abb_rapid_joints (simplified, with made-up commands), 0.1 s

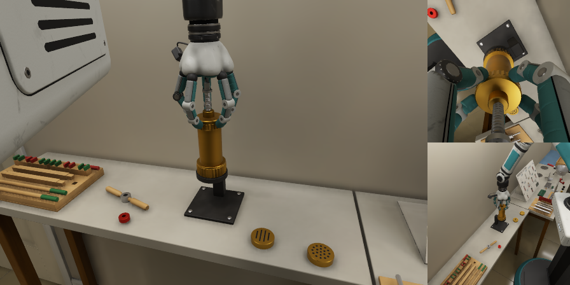R joints 27 38 115 1 27 84, 478 -207 237, 0 0 -100, -37 -93 0, 53, tips 0 -35 146, 32 -11 147, 20 28 146, -20 28 146, -33 -11 146. Torso joints 910. Base. Camera -67 -163 433, 90 -9 -42, -12 -99 -5
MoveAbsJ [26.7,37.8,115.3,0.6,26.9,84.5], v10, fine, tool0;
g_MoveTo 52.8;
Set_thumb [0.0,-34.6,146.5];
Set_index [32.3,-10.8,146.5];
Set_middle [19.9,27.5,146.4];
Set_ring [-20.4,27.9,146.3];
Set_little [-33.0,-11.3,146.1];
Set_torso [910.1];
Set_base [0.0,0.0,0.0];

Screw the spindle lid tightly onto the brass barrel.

MoveAbsJ [26.7,37.7,115.3,0.5,26.9,110.5], v10, fine, tool0;
g_MoveTo 37.8;
Set_thumb [0.0,-22.1,141.8];
Set_index [14.1,-4.8,139.1];
Set_middle [8.5,12.6,138.6];
Set_ring [-10.0,13.3,139.3];
Set_little [-15.9,-6.9,139.1];
